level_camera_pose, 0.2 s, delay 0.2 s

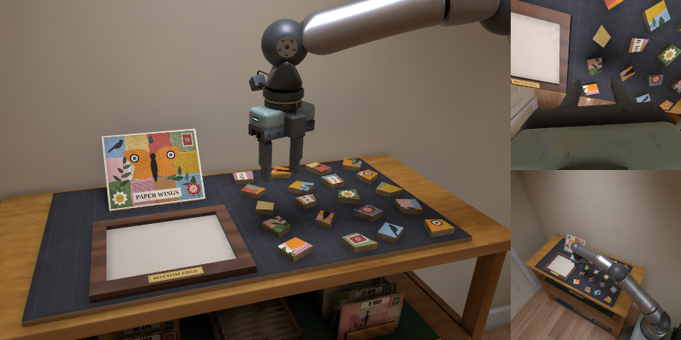R 50 311 717, 0 100 1, 82 -1 58, 55. Base. Camera 449, 1 40 92, 100 -1 0
R512578429500600501582499558055 B500500500

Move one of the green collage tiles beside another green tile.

R512593429500600500582500557055
